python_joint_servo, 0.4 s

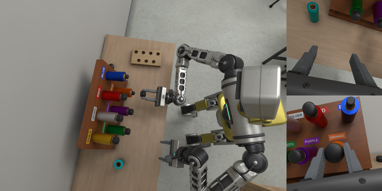R joints 38 40 -81 119 -56 -92 90, 479 -172 180, 95 -25 17, -26 -96 5, 34. L joints 64 37 -39 130 60 -111 54, 429 137 285, 57 -16 -81, -23 -97 3, 64. Torso joints 408. Base. Camera 511 85 1228, -2 -23 -97, -99 12 0
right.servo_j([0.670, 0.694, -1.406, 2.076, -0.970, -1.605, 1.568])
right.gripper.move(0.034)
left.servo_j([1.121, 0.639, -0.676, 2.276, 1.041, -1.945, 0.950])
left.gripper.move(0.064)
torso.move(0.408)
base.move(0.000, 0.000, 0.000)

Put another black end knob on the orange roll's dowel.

right.servo_j([0.689, 0.695, -1.375, 2.003, -0.929, -1.536, 1.607])
right.gripper.move(0.024)
